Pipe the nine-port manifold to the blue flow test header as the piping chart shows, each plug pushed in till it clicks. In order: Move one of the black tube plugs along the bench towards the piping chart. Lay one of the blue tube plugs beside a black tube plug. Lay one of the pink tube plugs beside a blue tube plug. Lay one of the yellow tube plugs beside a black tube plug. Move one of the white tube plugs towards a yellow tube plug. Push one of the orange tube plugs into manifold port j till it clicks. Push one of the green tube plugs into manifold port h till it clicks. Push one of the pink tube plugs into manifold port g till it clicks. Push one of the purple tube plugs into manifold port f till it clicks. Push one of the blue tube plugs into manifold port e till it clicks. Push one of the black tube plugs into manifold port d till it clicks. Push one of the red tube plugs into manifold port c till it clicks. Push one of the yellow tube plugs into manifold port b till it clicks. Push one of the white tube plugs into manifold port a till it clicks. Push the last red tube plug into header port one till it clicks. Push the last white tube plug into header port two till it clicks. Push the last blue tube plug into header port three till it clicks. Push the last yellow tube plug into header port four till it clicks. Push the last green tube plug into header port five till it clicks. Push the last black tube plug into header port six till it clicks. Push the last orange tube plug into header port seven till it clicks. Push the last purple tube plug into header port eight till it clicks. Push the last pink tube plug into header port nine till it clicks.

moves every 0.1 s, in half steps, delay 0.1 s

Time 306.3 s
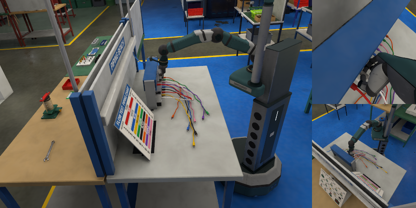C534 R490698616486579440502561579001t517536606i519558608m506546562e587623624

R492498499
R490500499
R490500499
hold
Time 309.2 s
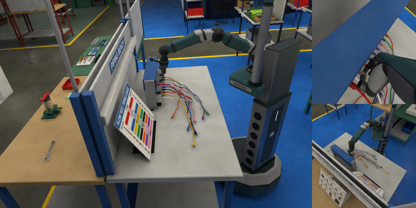C534 R490698615486579440502561579001t518535606i518558608m507543570e588622624

R500496504m500500497
Rm500500497
hold
Rm500500497
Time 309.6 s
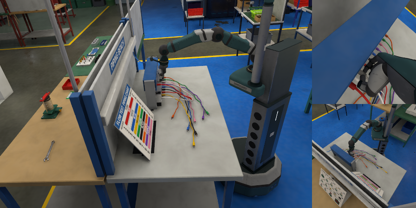C534 R490698616486579440502561579001t518535606i519558608m507544566e588622624

hold
R496498502
R492498501m500501499
R488498501
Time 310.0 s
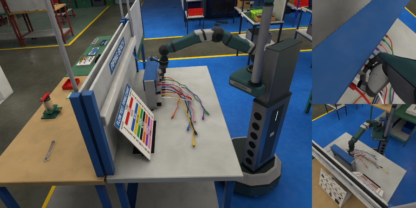C534 R490698616486579440502561579000t517536606i519558608m507544564e588623624

R486498499500500502500
R484498499
R482498501
R480498501
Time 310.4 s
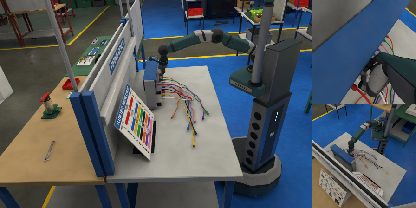C534 R489698616486579440502561579000t515536606i518558608m507544563e586625624

R478496501
R480496501
hold
R486496501
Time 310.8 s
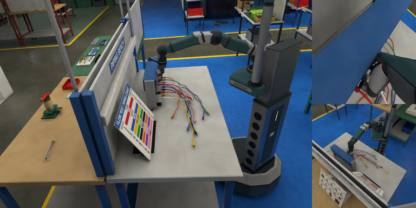C534 R487698616486579440502561579000t514537605i518558608m507544563e585627624

hold
hold
R486496501
R484496501
R480496501
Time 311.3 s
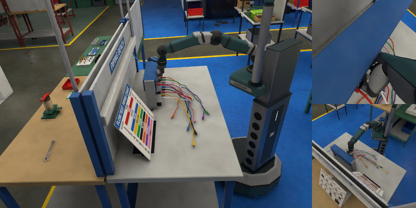C534 R487698616486579440502561579000t514537605i518558608m507544563e585628624

R480496503
R482496503
hold
hold
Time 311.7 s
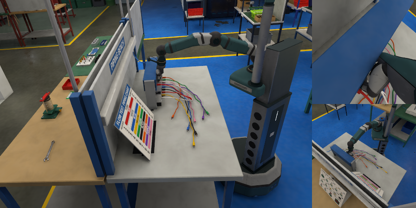C534 R486698616485579440503561579000t514537605i518558608m507544563e584629624

hold
hold
R496496502t503510495i502489494
R506496500t500501500i500499500
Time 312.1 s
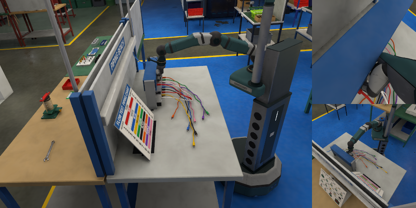C534 R486698616484579440503561579000t514537605i518558608m507544563e585628624

R510496501t500498500i500502500
R512496501t500496500i500504500
R514498499t500495500i500503499
R512500499t500497500
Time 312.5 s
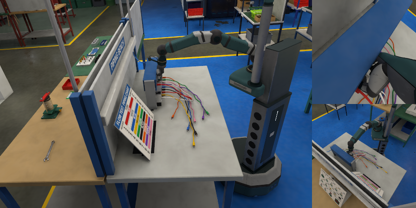C534 R487697616485579440502561579005t515534606i518562609m507544563e586625624

R508500501t501499500m500499504
Rt502500500m500499507
R502500500m500499507
Rt502499501m500500506
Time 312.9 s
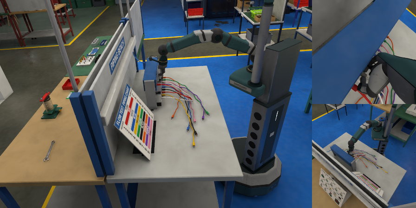C534 R489697616486579440501561579006t516532606i518563608m507543568e587623624

Rm500500504
hold
Rt501501500i500498500m500500502
Rt500505500i500494500
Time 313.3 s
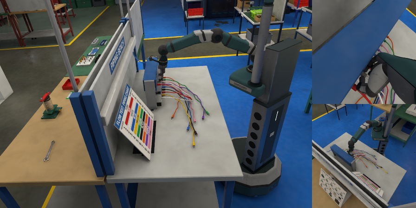C534 R489698616486579440501561579007t517531607i518563608m507543574e587623624

hold
Ri500499500
Rt500501500i500501499
Rt501505496i502491495m500500498
Rt502512492i504484491m500500497
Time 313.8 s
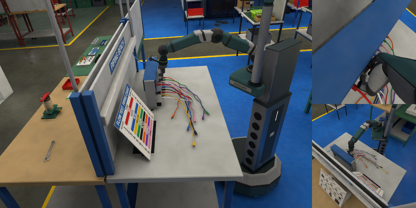C534 R489698616486579440501561579001t518535606i518560608m507543574e587623624

Rt502517488i504480487m500500497
Rm500500497
Rt502519488i504480488m500500497
Rm500500497
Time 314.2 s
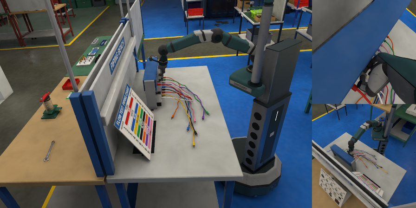C534 R489698616486579440502561579001t518535607i519558608m507543570e587623624

Ri504480487m500500497
Rt502519487m500500497
hold
R496498500m500500497
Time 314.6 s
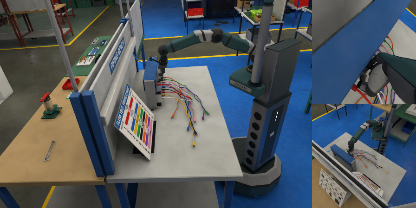C534 R489698616486579440502561579001t518535607i518558609m507543566e587623624

R492498499
R488498499
R484498499m500501499
R484496499
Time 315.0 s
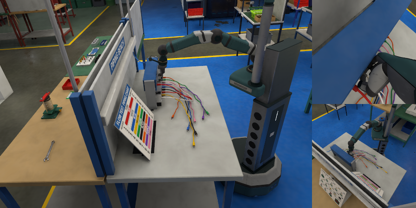C534 R488698616486579440502561579000t517535606i518558609m507544564e586625624

R482496499
R482496499
hold
hold
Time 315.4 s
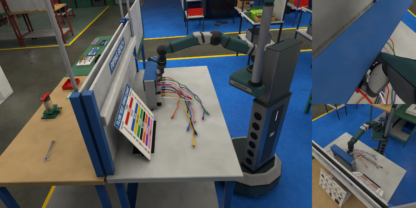C534 R487698616486579440502561579000t515536606i518558609m507544563e585627624

Rt505517490m500501499
R492496499t502508495i502490494
R496492502t500499500i500499500m500499500
R501478514500502500500t500497500i500502500m500499501
R508460525t500496500i500504499
R527438522t500490501i499510498m500500503
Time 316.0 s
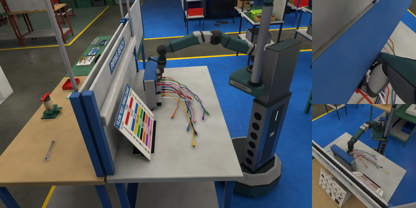C534 R487695617485579440503561579002t515534606i518560609m507544563e586624625

R540426507500496504500t501492501i499509499m500500506
R534446472501484508500t502494501i499505500m500500506
R524476439503472512500t502498500i500501500m499500506
R517496425503466514500m499500505
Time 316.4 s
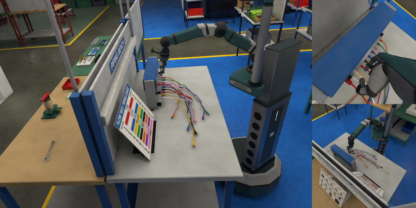C534 R493683615486579440494560580016t516526607i517569608m507544569e595612623

R517500421503466516500
R519498423503466518500m500500502
R519498423505464518500
R521500423505464516500
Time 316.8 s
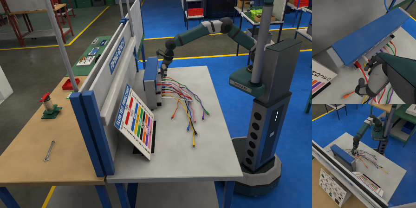C534 R497683599491579439467556576016t517526607i517569608m506544574e601605618

R525500421505466516500
R527500424505466518500
R529498426505466518500
R531500426505468518500
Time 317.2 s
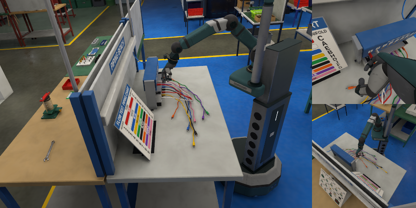C534 R502684583497580440442547567016t517525607i517569608m506544574e607601613

R531500426505468518500
R533498426505466518500
R537498426505466518500
R539498428505468518500
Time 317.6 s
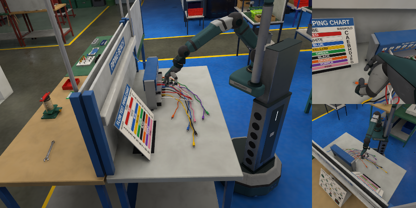C534 R509683569500582443422536552016t517525607i517569608m506544574e613597609

R541500429505468518500
R541504429505468520500
R543508429505468520500
R547516431505468520500
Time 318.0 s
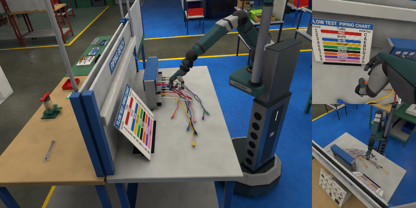C534 R517684554501585447408522533016t517525607i517569608m506544574e618594606

R548530435507468520500
R548552437505470520500
R544572443505472520500
R535592456503478516500
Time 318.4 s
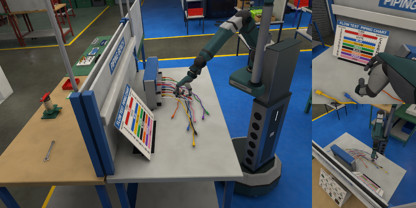C534 R527692541500587451401506511016t517525607i517569608m506544574e618596600

R524604470501486510500
R513610485
R506610494
R502600498
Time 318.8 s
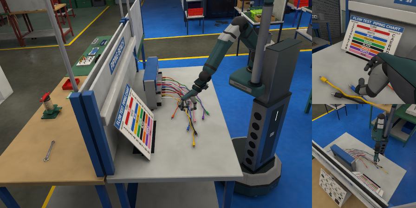C534 R531714536499588452400500503016t517525607i517569608m506544574e609605593

R502586500
R500564500
R500544502
R500524502
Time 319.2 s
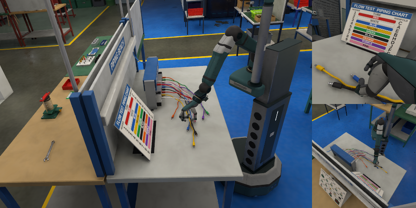C534 R531731536499588452400500503016t517525607i517569608m506544574e603614589

hold
hold
hold
R499510488500498500500t501505500i501495500
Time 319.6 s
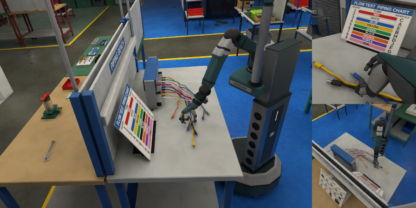C534 R531732536498588452400500503016t517525607i517569608m506544574e602615589

R495520478
R493528478500498500500i500495500
R495530488500498500500t500500499i500498499
R498524496t500505497i501494497m500500498
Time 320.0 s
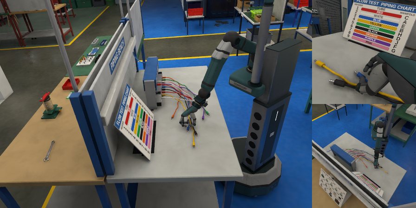C534 R530738532500588452400500501009t518530606i518564608m506544574e600620586

R502520500t499499499i500498499m500500501
R500512500t500503499i501495499m500500499
R500508500t500499502i499503502m500500501
Rt500499502m500500501
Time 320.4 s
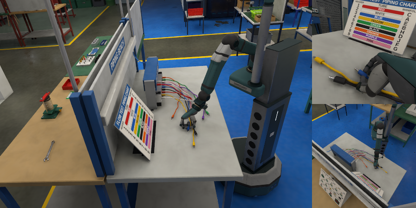C534 R530741532500588452400500501005t518532605i519560607m506543573e599622585

hold
hold
R500504500t500502501i501496500
R500506500t500504501i501495500
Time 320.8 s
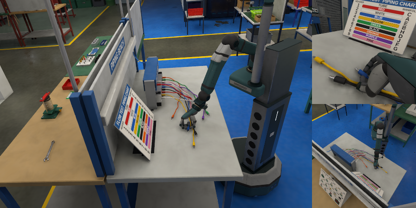C534 R530741532500588452400500501006t518532606i518563608m506543574e599622585

Ri501495500
Rt500499500i500499499
R498508502t500502499i500496498m500500499
Rt500505497i501494496m500500497
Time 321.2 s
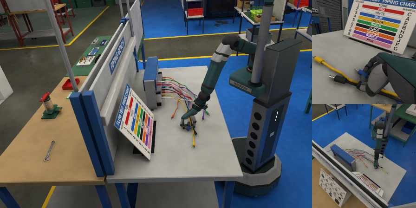C534 R530741532500588452400500501004t518533606i518560608m506543574e599622585

Rt500507497i501493496
Rm500500497
Ri501494497m500500497
Rm500500497
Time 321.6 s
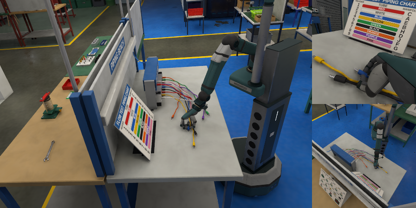C534 R530741532500588452400500501002t519534605i518558607m506543570e599622585

R498496500t500510496i502490495m500500497
R498474500t501516493i503484491m500500497
R498446500t502519490i504482488m500500497
R500418502i504481488m500500497
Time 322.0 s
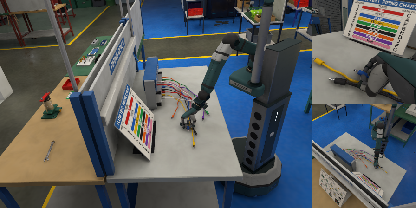C534 R530736532500588452400500501000t518535605i519558608m506544566e601619587

R502400500t503519489m500500497
R502390500m500501498
R500388500
R498388504500502498500
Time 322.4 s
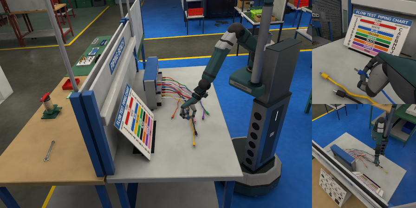C534 R530714532499587451400500501001t518535606i518557608m506544563e610605592

R493390514498506496500
R484396527496512494500
R475408544495518490500
R466428562493526486500
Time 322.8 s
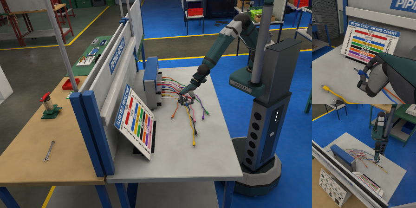C534 R527692538499586449401504510001t518535606i518557608m506544563e618596600

R463448574493530484500
R463468578491532483500
R465484580491532483500
R466494584491532485500
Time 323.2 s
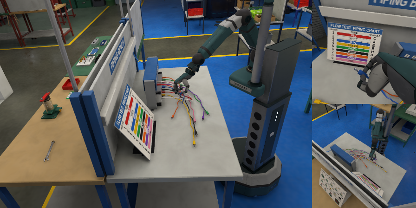C534 R519685553497583445407517531001t518535606i518557608m506544563e619593606

R468498584491534485500
R472502586491534485500
R474502587491534485500
R476502587491534485500
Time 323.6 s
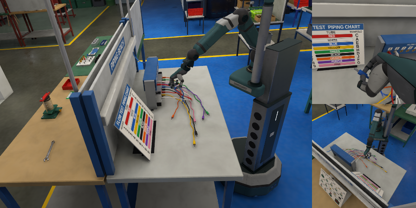C534 R513684569491580440419529551001t518535606i518557608m506544563e617593611

R478502587491534485500
R482502587491534487500
R484502585491532487500
R486502585493532488500
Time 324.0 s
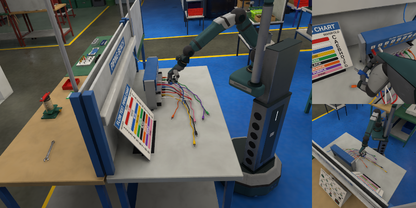C534 R509685586484577438437541567001t518535606i518557608m506544563e615594616

R490502586491534487500
R492502588491534489500
R494502586491534489500
R496504586491534487500
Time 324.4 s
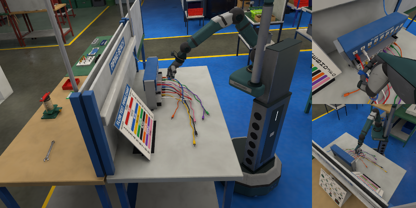C534 R507685604474574438459550576001t518535606i518557608m506544563e614594621

R498506586491534487500
R496512586491536489500
R491526578493532491500
R482544557494522494500
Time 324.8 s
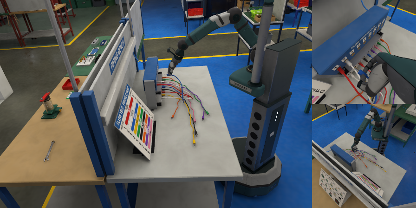C534 R506688620465573441483557580000t518535606i518557608m506544563e611596626

R476552536496514496500t502517490i504484489m500501499
R477548519t501516491i503485490
R483532509t502518490i504483489
R494516504t502519489i504482488
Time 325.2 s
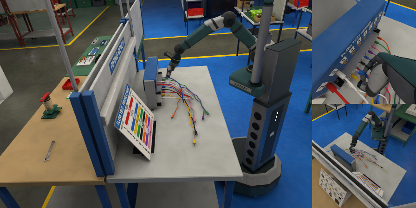C534 R501697625463572442490559580001t518535606i519557608m506545563e604602628

Rt503519488i504481487
hold
hold
Rt502519488
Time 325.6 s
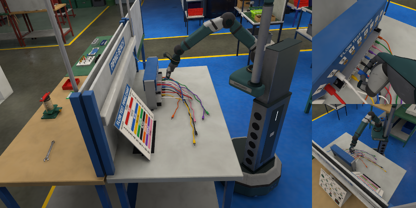C534 R501698625463572442489559580001t518536606i518557608m506545562e604602628

hold
hold
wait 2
R492500501500500494500
R484498501499500486500
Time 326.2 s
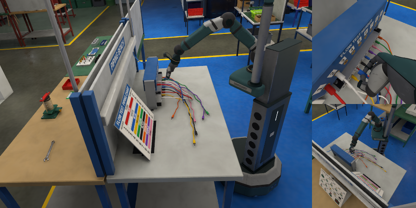C534 R501698625463573442490559580001t518536606i518557608m506545562e604602628

R474500500499498482500
R470500500499498484500
R472500500499500490500
R478500501500500496500
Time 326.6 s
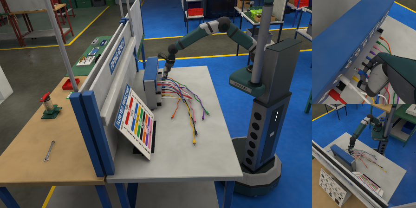C534 R495698625472576441496560580001t518536606i518557608m506545562e597610628

R486500501
hold
R500498500500500500500
hold
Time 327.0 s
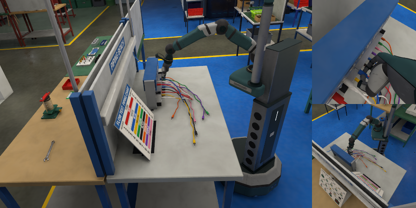C534 R493698625473576441497560580001t518536606i518557608m506545562e595611628

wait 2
R500500502
R498500502
R494502500
R490500499
R490500501500500496500
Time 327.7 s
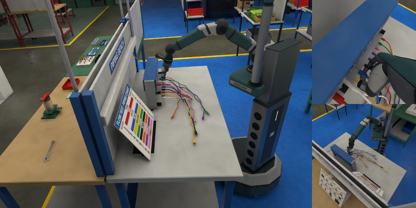C534 R492698625473576441497560580001t518536606i518557608m506545562e594612628

R490498501500498496500
R486498501500498498500
R488498501
R490498501500500500500
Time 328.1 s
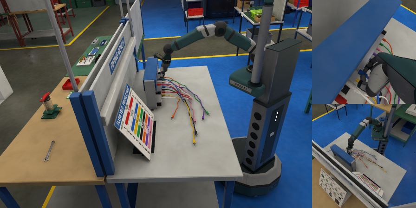C534 R490698626475577441497560580001t517536606i518557608m506545562e592615628

hold
hold
hold
R494498500
R490498499
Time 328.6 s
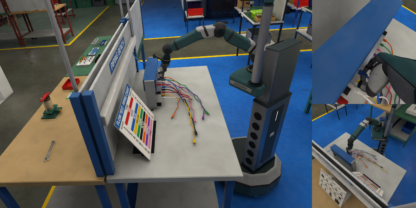C534 R490698626475577441498560580001t517536606i518557608m506545562e592616628

R486498499
R486498499
R484498499
R482498499
